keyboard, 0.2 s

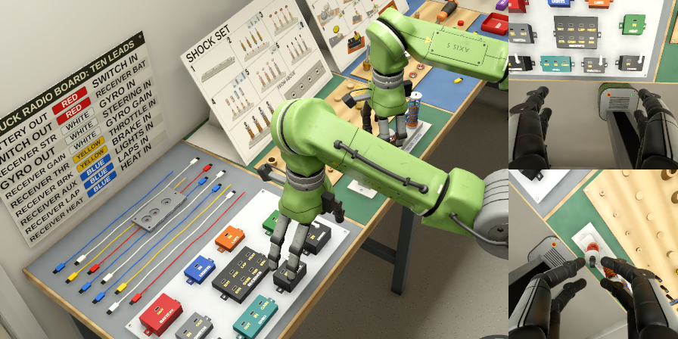R 205 797 909, 0 100 0, -27 0 96, 21, tips 19 -18 146, 18 19 146, -18 18 146, -18 -19 146. L 28 758 615, 0 100 0, 61 0 79, 126, tips 18 74 147, 18 -74 147, -18 -74 147, -18 74 147. Base. Camera 910, -6 69 72, 100 8 0

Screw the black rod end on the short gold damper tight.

R> x1 thumb 0 1 0 index 0 -1 0 middle 0 -1 0
